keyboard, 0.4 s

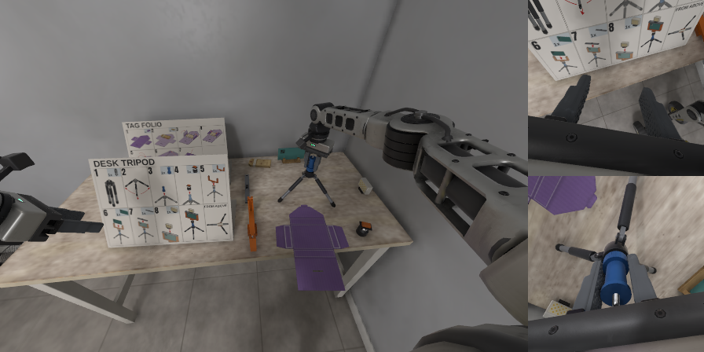R 184 425 544, 0 100 0, -79 0 61, 29. L -391 328 223, 21 86 46, 91 0 -42, 60. Base. Head -14 41. Camera 1339, 0 66 75, 100 0 0

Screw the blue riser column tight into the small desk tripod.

R> f3 e41 x6
